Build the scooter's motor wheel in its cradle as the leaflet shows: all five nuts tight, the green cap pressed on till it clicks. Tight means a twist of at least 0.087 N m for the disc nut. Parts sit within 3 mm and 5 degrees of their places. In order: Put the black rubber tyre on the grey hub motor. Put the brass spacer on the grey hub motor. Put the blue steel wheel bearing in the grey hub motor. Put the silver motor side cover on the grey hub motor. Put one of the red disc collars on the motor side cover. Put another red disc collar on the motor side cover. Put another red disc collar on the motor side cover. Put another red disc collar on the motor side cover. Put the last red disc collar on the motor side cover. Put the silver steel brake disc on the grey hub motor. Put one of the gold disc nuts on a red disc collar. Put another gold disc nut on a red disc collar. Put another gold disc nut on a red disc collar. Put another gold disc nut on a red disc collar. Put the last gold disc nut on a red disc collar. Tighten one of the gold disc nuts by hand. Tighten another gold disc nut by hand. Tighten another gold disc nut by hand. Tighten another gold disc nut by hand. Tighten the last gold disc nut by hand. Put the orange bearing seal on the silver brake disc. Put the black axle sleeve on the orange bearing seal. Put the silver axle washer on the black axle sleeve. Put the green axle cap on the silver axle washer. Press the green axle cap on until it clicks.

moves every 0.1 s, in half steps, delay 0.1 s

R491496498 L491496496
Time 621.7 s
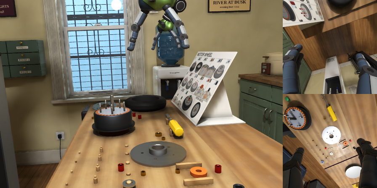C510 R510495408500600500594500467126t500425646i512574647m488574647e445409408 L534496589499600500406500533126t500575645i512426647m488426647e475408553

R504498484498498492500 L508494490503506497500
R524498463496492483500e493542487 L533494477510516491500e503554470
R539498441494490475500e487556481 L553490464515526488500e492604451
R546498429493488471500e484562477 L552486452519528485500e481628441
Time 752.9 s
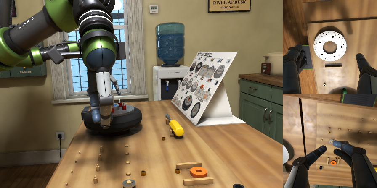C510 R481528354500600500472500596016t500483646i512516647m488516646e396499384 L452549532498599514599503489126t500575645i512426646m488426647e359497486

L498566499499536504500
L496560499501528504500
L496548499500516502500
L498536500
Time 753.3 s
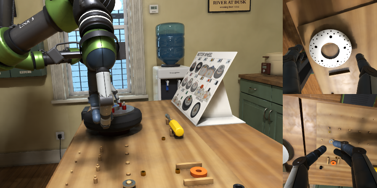C510 R482528354500600500472500596016t500483646i512516647m488516646e396499384 L452560531498599514596506472126t500575645i512426646m488426647e361497487

L498522500
L498512500
hold
hold
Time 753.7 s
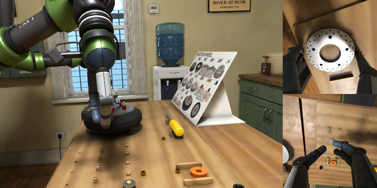C510 R481528354500600500472500596016t500483646i512516647m488516646e396499384 L452562532498599514596506472126t500575645i512426646m488426647e361497487

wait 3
L498502499
hold
hold
Lt500500501
hold
hold
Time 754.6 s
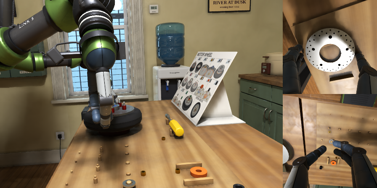C510 R481528354500600500472500596016t500483646i512516647m488516646e396499384 L452563531499599514596505472126t500575646i512426646m488426647e361497487

hold
L500502500t500495500i500506500m500505500
hold
L500502502500502502500i500505500m500504500
Lt500495500i500505500m500504500
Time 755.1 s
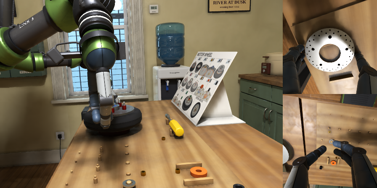C510 R482528354500600500472500596016t500483646i512516647m488516646e396499384 L452563531499599514596505472125t500573645i512432647m488431647e361497487

Lt500494500i500505500m500504500
Li500499500m500504499
Lt500493501i500498500m500504500
Lt500498501m500504500
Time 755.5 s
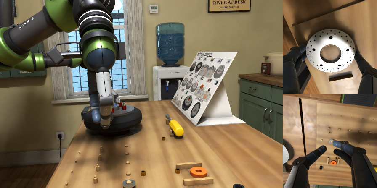C510 R481528354500600500472500596016t500483646i512516647m488516646e396499384 L452563532499599514596505471118t500570645i512433647m488436647e361497487

Lt500495502i500503501m500502501
Lt500491502i500507501m500505501
Lt500486503i500510502m500509502
Lt500485503m500510502
Li500508502m500510502
hold
L496500501
L496488499i500508501
L497474497
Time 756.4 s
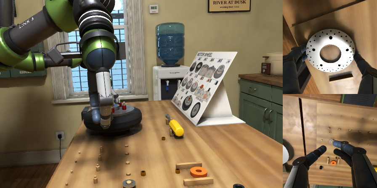C510 R481528354500600500472500596016t500483646i512516647m488516646e396499384 L452563532499599514596505471114t500568645i512437647m488437647e361497487

L503450479498502500500
L510436456496506501500t500488502i500508501
L518428423496510501500t500493500i500506500m500506500
L524430399494514501500t500495500i500505500m500505500
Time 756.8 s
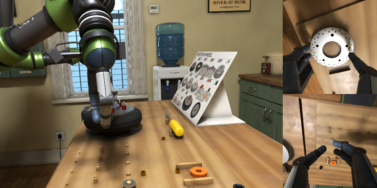C510 R481528354500600500472500596016t500483646i512516647m488516646e396499384 L453555527498599513595506469092t500554648i512444648m488446649e359497488

L527434380494514501500t500503498i500500498m500499498
L530440373492514502500t500502498i500500498m500499498
L531446368492514500500t500501498i500501499m500500498
L532450366492514500500t500498499i500504500m500503499
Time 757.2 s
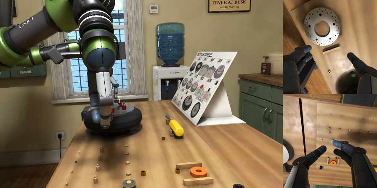C510 R481528354500600500472500596016t500483646i512516647m488516646e396499384 L458544506498599510592506461088t500553646i512448647m488448647e358497493

L532454364492514500500t500496500i500505500m500505500
L534454364492514500500t500495500i500505500m500506500
L534458364492516500500t500495500i500505500m500506500
L535460361492516500500t500495500i500505500m500505500
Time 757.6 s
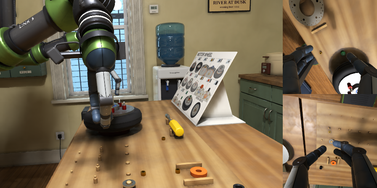C510 R482528354500600500472500596016t500483646i512516647m488516646e396499384 L463537487499600507589504454079t500549646i512452647m488453646e365498497

L533466362492516500500t500495500i500505500m500505500
L533468360492514500500t500495500i500505500m500505500
L533474360492514500500t500495500i500505500m500505500
L532482366492514500500t500495500i500505500m500505500
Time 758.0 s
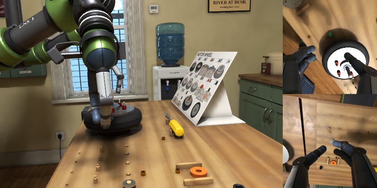C510 R482528354500600500472500596016t500483646i512516647m488516646e396499384 L469531461499600503584503446066t500542646i512459647m488460646e377499496

L524506393494512500500t500495500i500505500m500505500
L517528428t500495500i500505500m500505500
L507540463496504499500t500495500i500505500m500505500
L500538485t500495500i500505500m500505500
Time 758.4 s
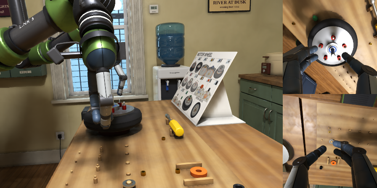C510 R482528354500600500472500596016t500483646i512516647m488516646e396499384 L473533447499600501581502442056t500537646i512464647m488465646e384499493

Lt500495500i500505500m500505500
L496512501t500495500i500505500m500505500
L499504502t500495500i500505500m500505500
Lt500495500i500505500m500505500
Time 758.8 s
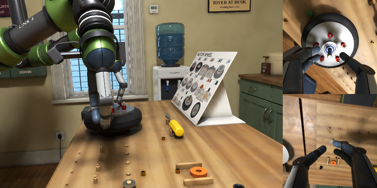C510 R481528354500600500472500596016t500483646i512516647m488516646e396499384 L473537446499600500581501441044t500531646i512470647m488471646e383499493

Lt500495500i500505500m500505500
Lt500495500i500505500m500505500
Lt500495500i500505500m500505500
Lt500495500i500505500m500505500
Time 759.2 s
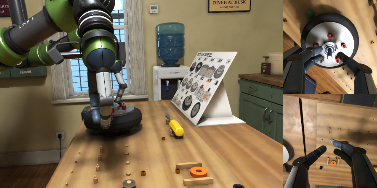C510 R482528354500600500472500596016t500483646i512516647m488516646e396499384 L473537446499600500581501441032t500525646i512475647m488476646e383499493

Lt500495500i500505500m500505500
Lt500495500i500505500m500505500
Lt500495500i500505500m500505500
Lt500495500i500505500m500505500
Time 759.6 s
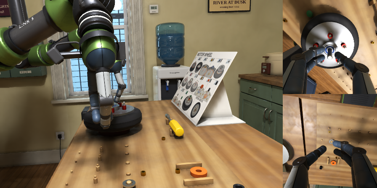C510 R481528354500600500472500596016t500483646i512516647m488516646e396499384 L473537446499600500581500441020t500519646i512481647m488482646e383499493

Lt500495500i500505500m500505500
Lt500495500i500505500m500505500
Lt500495500i500505500m500505500
Lt500500499i500505500m500505500
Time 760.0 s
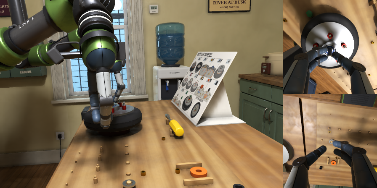C510 R482528354500600500472500596016t500483646i512516647m488516646e396499384 L473537446499600500581500441009t500514646i512487647m488488647e383499493

Li500505500m500505500
Lt500499500i500503500m500502500
Lt500508500i500490500m500489500
Lt500518500i500480500m500479500
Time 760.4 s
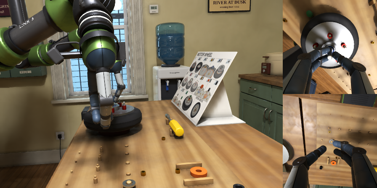C510 R482528354500600500472500596016t500483646i512516647m488516646e396499384 L473537446499600500581500441005t500514646i512491647m488492647e383499493

Lt500518500i500481500m500481500
Lt500510500
Lt500502500
hold
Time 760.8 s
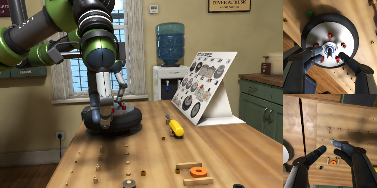C510 R481528354500600500472500596016t500483646i512516647m488516646e396499384 L473537446499600500581500441042t500531646i512472647m488472647e383499493

L498486500
L498468500
L498462500
L498472500
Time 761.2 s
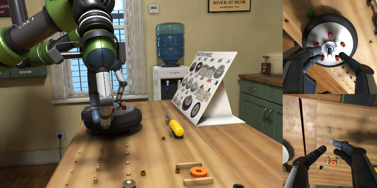C510 R481528354500600500472500596016t500483646i512516647m488516646e396499384 L473534446500600500581500441042t500531646i512471647m488471647e384499493

hold
hold
hold
L497496505m500499500
L489486532502492500500t500508500i500491500m500491500
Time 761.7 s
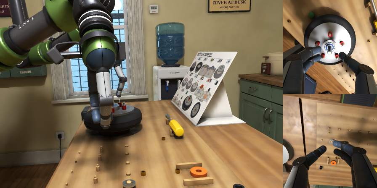C510 R482528354500600500472500596016t500483646i512516647m488516646e396499384 L473532446499600500581500441042t500531646i512471647m488471647e384499493

L481476565504484499500t500517500i500483500m500482500
L474480601506476500500t500524500i500476500m500476500
L470492625506474500500t500526500i500474500m500474500
L465508637506472500500t500526500i500478500m500473500
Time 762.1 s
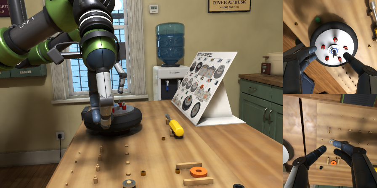C510 R482528354500600500472500596016t500483646i512516647m488516646e396499384 L471529456500600502586501449082t500550646i512451648m488451647e378499496

L464518641506470499500t500518500i500482500m500484500
L464524641508470498500t500512499i500486499m500488499
L466528641508470500500i500492499
L465532639508470500500
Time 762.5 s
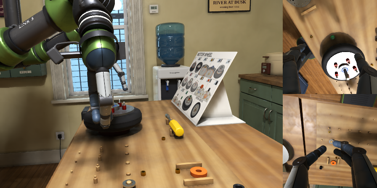C510 R481528354500600500472500596016t500483646i512516647m488516646e396499384 L465532479499600504593502463126t500574646i512427647m488428647e366499498

L465536639508470498500
L465540639510470498500
L465542639510472498500
L466546636510472498500
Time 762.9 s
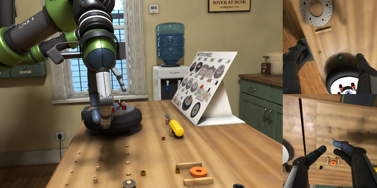C510 R481528354500600500472500596016t500483646i512516647m488516646e396499384 L460538502499600508598503480126t500575645i512426647m488426647e358497494

L467548632510472498500
L470550619510474498500
L474546600508476498500
L481540573505482497500
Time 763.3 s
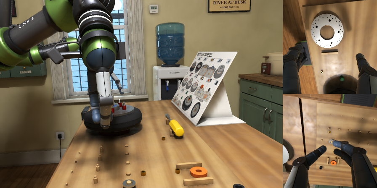C510 R481528354500600500472500596016t500483646i512516647m488516646e396499384 L455546523498599512600502495126t500575645i512426647m488426647e357497489

L488534549505488497500
L492522525
L497512511
hold
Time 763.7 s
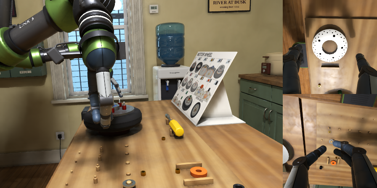C510 R482528354500600500472500596016t500483646i512516647m488516646e396499384 L453551530499599514600501502126t500575645i512426647m488426647e358497487

hold
hold
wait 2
L498522500
L498546500500502502500
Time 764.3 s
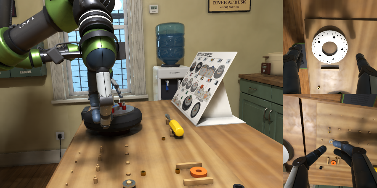C510 R481528354500600500472500596016t500483646i512516647m488516646e396499384 L454551531499599514600501502126t500575645i512426647m488426647e358497487

L498558500
L498554499
L498542499500502500500
L498530499
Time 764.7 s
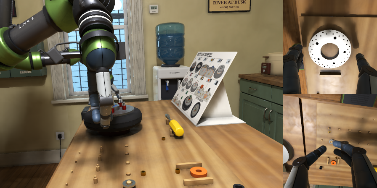C510 R482528354500600500472500596016t500483646i512516647m488516646e396499384 L454560531498599514600502501126t500575645i512426647m488426647e358497488

L498518500
L498508500
hold
hold
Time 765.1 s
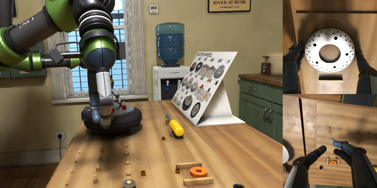C510 R481528354500600500472500596016t500483646i512516647m488516646e396499384 L454563531498599514600502500126t500575645i512426647m488426647e359497488

Lt500495500i500504500m500504500
Li500505500m500505500
Lt500495500i500504500m500505500
Lt500495500i500504500m500505500
Lt500495500i500504500m500505500
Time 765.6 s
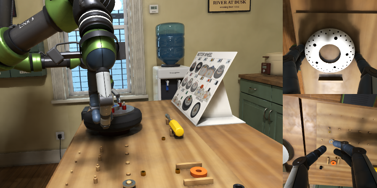C510 R481528354500600500472500596016t500483646i512516647m488516646e396499384 L453563531498599514600502500121t500570645i512432647m488431647e359497488

Lt500495500i500504500m500505500
Lt500500501i500504499m500505500
Lt500501500i500499499m500506500
Lt500495501i500501501m500503501
L498496500t500488502i500504502m500504502
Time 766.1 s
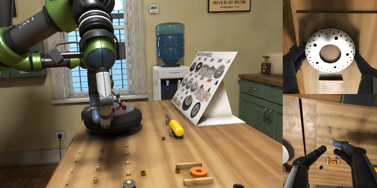C510 R481528354500600500472500596016t500483646i512516647m488516646e396499384 L453563531498599514600502500117t500568645i512434646m488435646e359497488

L498488500t500484503i500509503m500508503
L498478500t500487502i500510502m500511502
L498466500i500511502m500512502
L498466500
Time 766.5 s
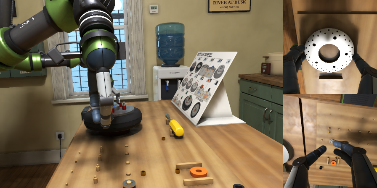C510 R482528354500600500472500596016t500483646i512516647m488516646e396499384 L453560531498599514600502500114t500565645i512434647m488435647e358497487

L498476500
hold
hold
L500496500
